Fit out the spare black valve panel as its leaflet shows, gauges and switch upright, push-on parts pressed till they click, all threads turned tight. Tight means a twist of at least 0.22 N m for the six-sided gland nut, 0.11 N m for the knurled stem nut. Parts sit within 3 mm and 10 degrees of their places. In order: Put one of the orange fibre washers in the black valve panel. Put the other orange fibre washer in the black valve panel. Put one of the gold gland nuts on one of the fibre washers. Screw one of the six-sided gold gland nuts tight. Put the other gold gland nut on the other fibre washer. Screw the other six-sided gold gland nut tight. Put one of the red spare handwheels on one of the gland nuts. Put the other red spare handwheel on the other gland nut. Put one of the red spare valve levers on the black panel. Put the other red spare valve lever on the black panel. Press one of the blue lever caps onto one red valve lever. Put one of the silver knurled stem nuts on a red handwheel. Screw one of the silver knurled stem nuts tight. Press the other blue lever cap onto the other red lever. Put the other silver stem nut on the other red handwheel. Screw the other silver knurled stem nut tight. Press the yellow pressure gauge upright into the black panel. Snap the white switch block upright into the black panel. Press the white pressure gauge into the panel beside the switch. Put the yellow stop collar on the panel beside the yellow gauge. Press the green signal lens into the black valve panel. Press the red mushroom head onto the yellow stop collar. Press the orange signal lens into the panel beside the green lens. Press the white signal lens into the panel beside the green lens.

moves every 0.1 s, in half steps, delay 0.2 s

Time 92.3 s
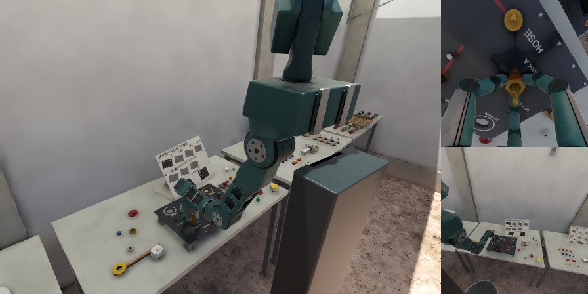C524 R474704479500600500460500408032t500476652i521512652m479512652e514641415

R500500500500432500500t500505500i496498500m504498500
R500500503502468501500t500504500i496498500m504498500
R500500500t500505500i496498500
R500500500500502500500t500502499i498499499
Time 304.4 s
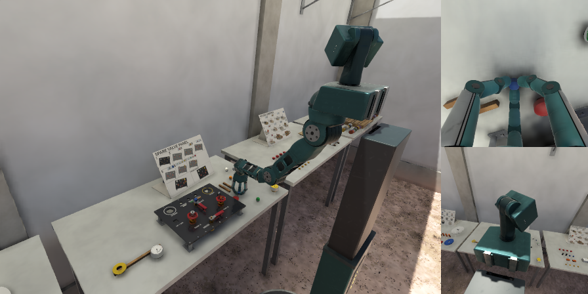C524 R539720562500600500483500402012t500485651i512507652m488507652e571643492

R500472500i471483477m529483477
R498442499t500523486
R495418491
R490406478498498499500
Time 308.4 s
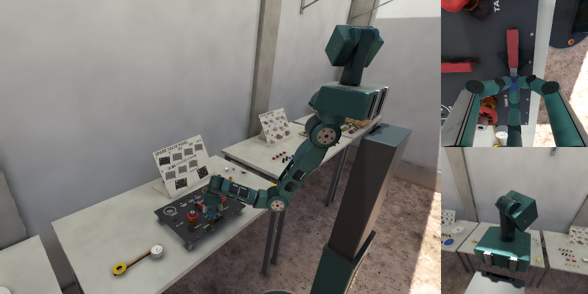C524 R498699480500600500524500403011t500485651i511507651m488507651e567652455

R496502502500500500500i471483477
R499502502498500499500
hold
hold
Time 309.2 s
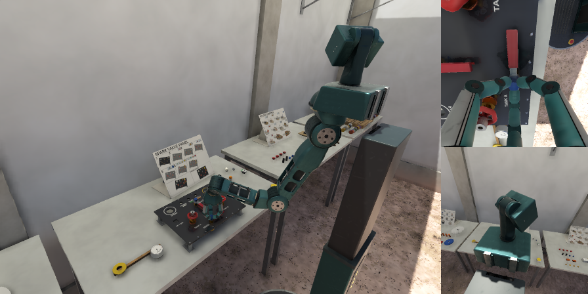C524 R498699480499600500524500403011t500485651i511506651m488507651e567652456

R500494503
R500492503
hold
hold
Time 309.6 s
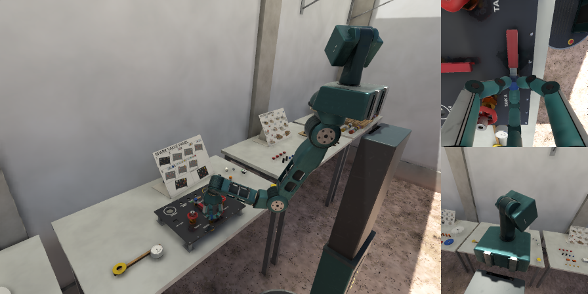C524 R498698480500600500524500403011t500485651i511507651m488507651e567652456

R502500501
hold
hold
hold
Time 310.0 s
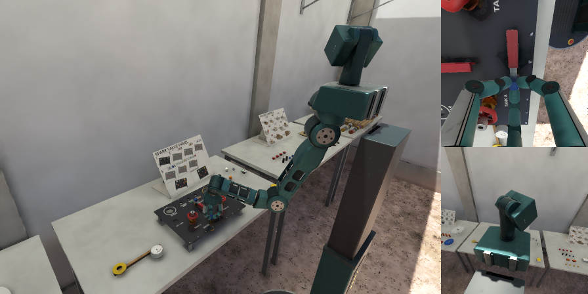C524 R498698480499600500524500403011t500485651i511506651m488507651e567652455

R500500500500500500500
hold
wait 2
Rt500517491i478487485m522487485
Rt500505498i493496497m507496497
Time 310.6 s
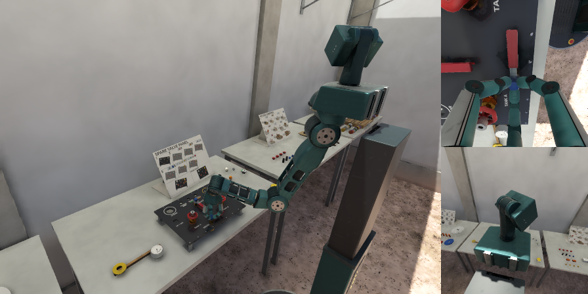C524 R498698480499600500524500403012t500485651i511507651m488507651e567652455

Rt500499500i501500500m499500500
Rt500499500
Rt500499499i501501499m499501499
Rt500498499i501501499m499501499
Ri502501500m498501500
Ri501501500
R500494500i502501500m498501500
R500474500501500498500t500499501i503502501m498501501
R499454502m498501501
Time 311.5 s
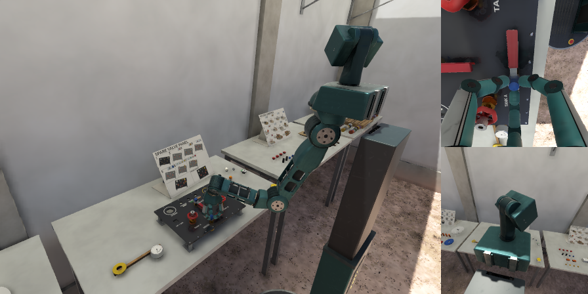C524 R498698480499600500524500403020t500481651i515509651m484509651e567652455

R499450502t500498502
R500460500t500499501
R500478500i501501500m499501500
R500492500
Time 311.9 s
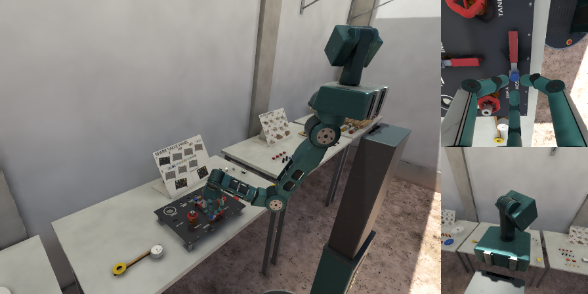C524 R498689480500600501524501403024t500479653i517510652m483510652e565651456

hold
hold
B501500500
B507500500
B517500500
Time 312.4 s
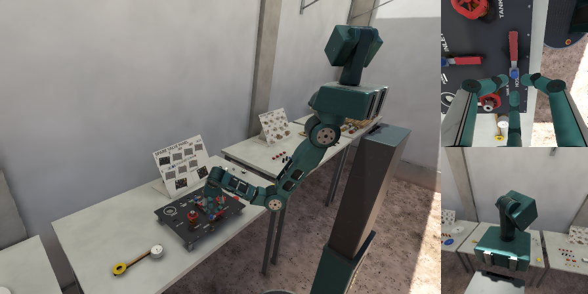C524 R498688480500600500524500403026t500479653i518511652m482511652e564651456

B529500500
B540500500
B549500501
B556500501
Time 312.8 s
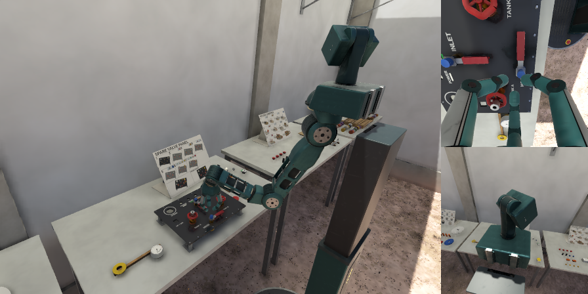C524 R492687486500600501524501403026t500479653i518511652m482511652e557651464

B562500501
B566500500
B568500500
B567500500
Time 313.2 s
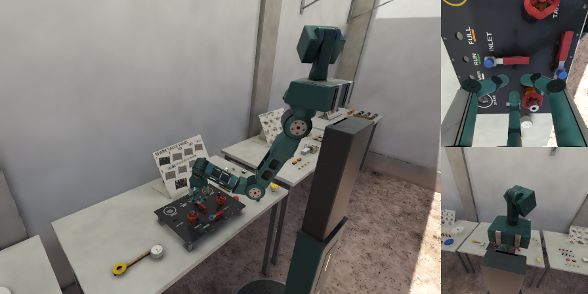C524 R477688502500600500524500403026t500479653i518511652m482511652e544651477

B565500501
B560500501
B553500500
B544500500
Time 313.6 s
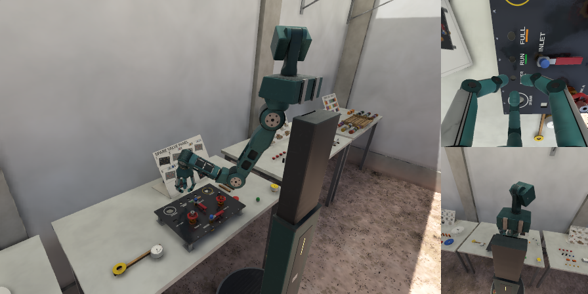C524 R457688522500600500524500403026t500479653i518511652m482511652e524651498

B534500500
B523500500
B511500500
hold
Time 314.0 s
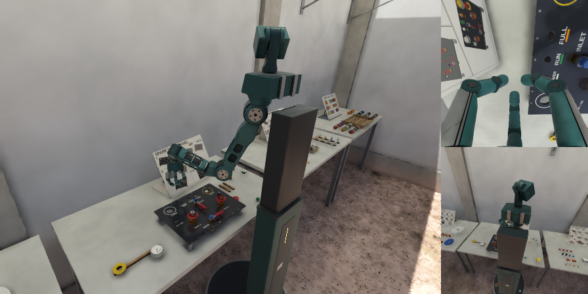C524 R443688537500600500524500403026t500479653i518511652m482511652e509651513

hold
hold
hold
hold
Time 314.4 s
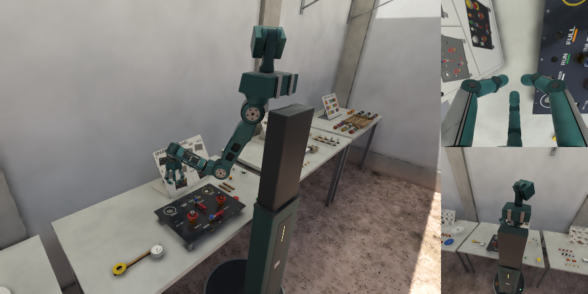C524 R442688538500600500524500403026t500479653i518511652m482511652e509651514

hold
hold
hold
hold
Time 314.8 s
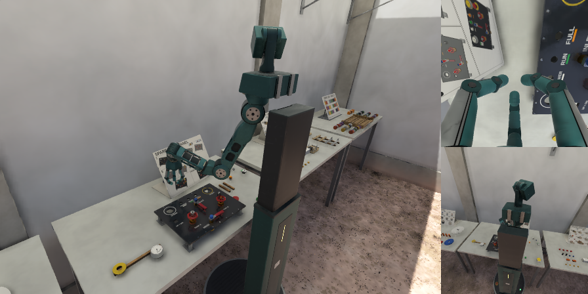C524 R442688538500600500524500403026t500479653i518511652m482511652e509651514

hold
R525506529500508500500t500496500i503502500m497502500
R553512558500516500500
R572516576500520500500t500496500i503502500
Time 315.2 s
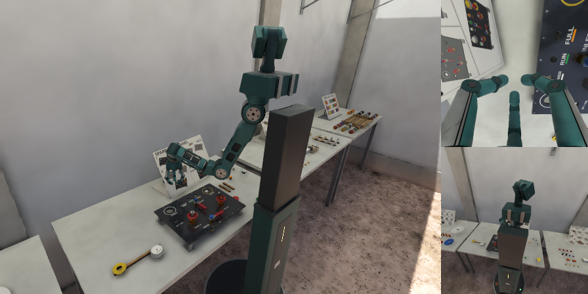C524 R442688538500600500524500403026t500479653i518511652m482511652e509651514

R575518581500524500500
R577518583500526500500
R575518581501526498500
R575518581501526498500
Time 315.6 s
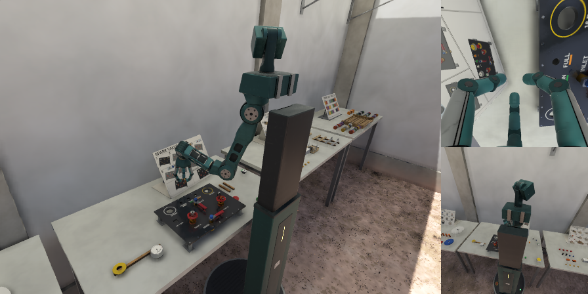C524 R455691552500600500511500401033t500475653i522512652m479512652e517654517

R575518581501528498500
R575516581501528498500
R578518581501528498500
R578518581503528500500
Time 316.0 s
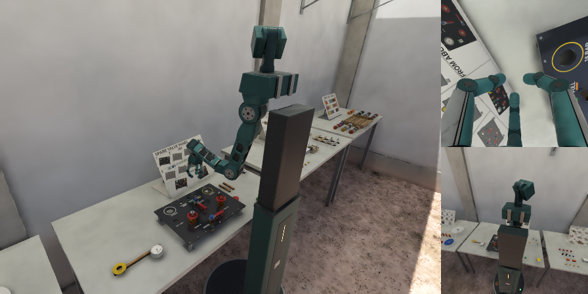C524 R473695572500600500488500401034t500474653i522513652m479512652e525655521

R575518581503528500500
R574518583501526498500
R574518583501524498500
R575516581501524498500
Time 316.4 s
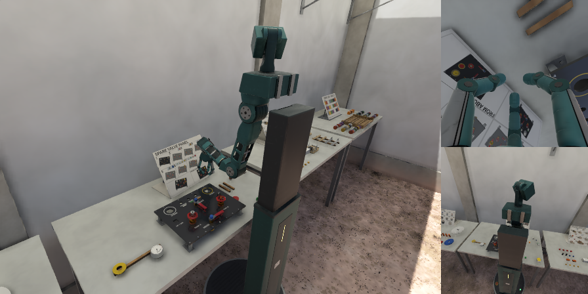C524 R490699590500600500468500405034t500474653i522513652m479512652e527655526

R577516583501524498500
R576516584503522500500
R574516583503518500500
R575518581501518498500
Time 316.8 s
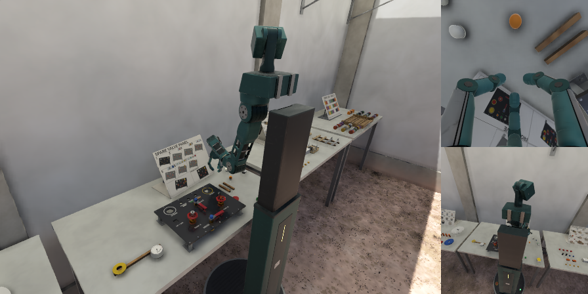C524 R504702605500600499454499411034t500474653i522513652m479512652e528653533

R575518581501516498500
R574516583501514498500
R571514580503512500500
R560512566503510500500
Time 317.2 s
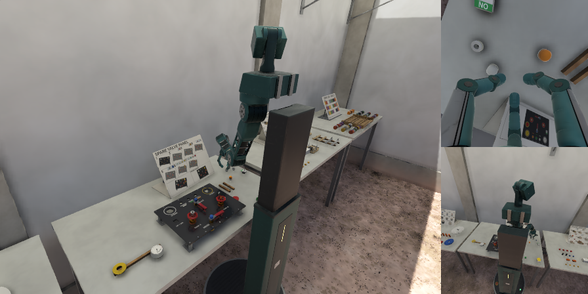C524 R520706622500600499442500418034t500474653i522513652m479512652e530649545

R544510550501508498500
R524504528
hold
hold
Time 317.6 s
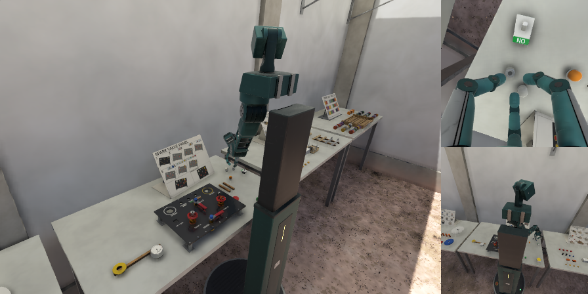C524 R533709637500600499436500423034t500474653i522513652m479512652e532641559

hold
hold
hold
R499510502
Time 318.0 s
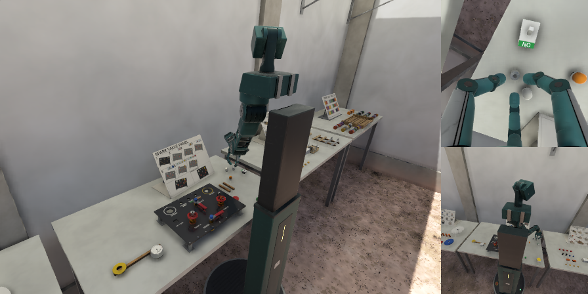C524 R534709638501600500436500423034t500474653i522513652m479512652e533641560

R498522499
R498530496
R498530496
R498528499
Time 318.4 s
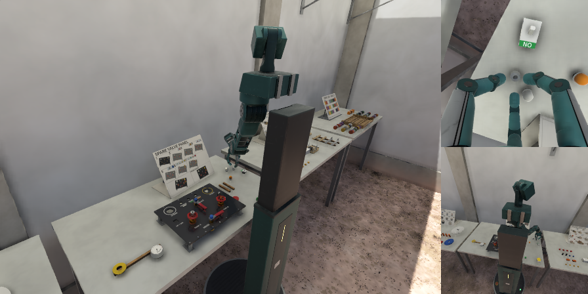C524 R534712638501600500436500423034t500474653i522513652m479512652e532640560

R499524502t500503500i498499500m502499500
R499516502502500501500t500505500i496498500m504498500
R500510500t500505500
Rt500505500i496498500m504498500
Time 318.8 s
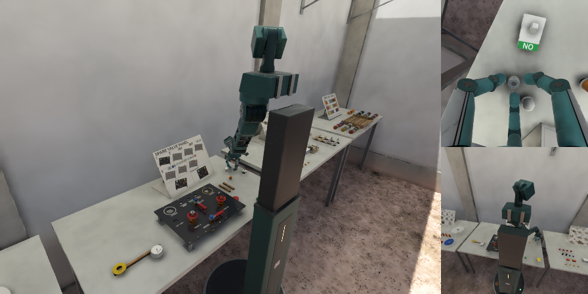C524 R534718637501600500436500423032t500476653i521512652m479512652e532639562

R501502498t500505500i496498500m504498500
R500502500t500505500i496498500m504498500
Rt500505500i496498500m504498500
Rt500501500i496497500m504498500
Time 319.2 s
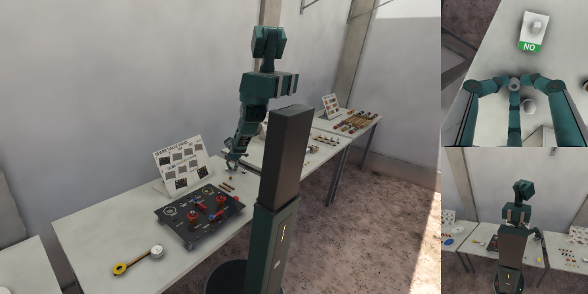C524 R534719637500600500436500423022t500482653i517510652m483510652e532639562

R500502500t500504498i495497497m505497497
R500502500t500508496i490494494m510495494
Rt500511494i486492492m513492492
R500498500
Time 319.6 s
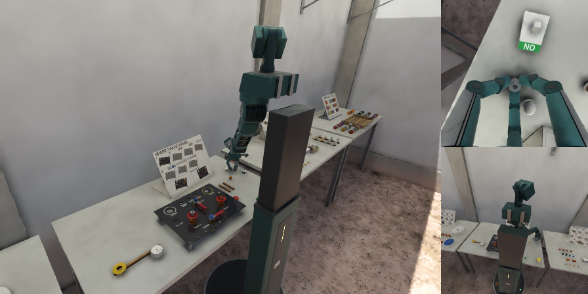C524 R534719637500600500436501423016t500485652i515508652m486508652e532639562

R500482500i487493493
R500464500
R500450500
R500442500
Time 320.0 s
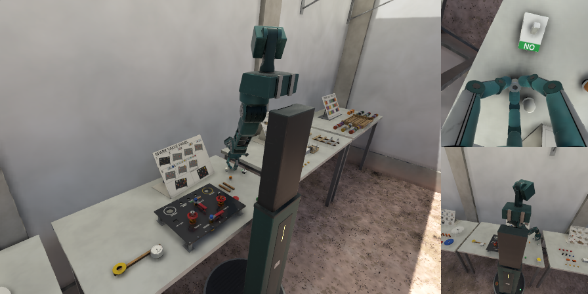C524 R534716637500600501436501423015t500485652i514508652m486508652e532640561

R498448499
R500462500
R500480500
hold
